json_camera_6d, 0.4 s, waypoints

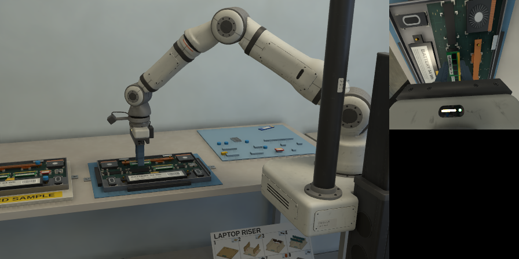R -180 101 1553, -1 95 30, -27 -29 92, 29. Base. Camera 1430, 1 -95 -30
{"arm": {"position": [-0.180, 0.101, 1.553], "rotation": [-0.963, 0.068, -0.261, -0.269, -0.292, 0.918], "gripper": 0.029}, "base": [0.000, 0.000, 0.000]}

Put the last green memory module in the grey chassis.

{"arm": {"position": [-0.183, 0.116, 1.558], "rotation": [-0.961, 0.066, -0.270, -0.277, -0.284, 0.918], "gripper": 0.023}, "base": [0.000, 0.000, 0.000]}
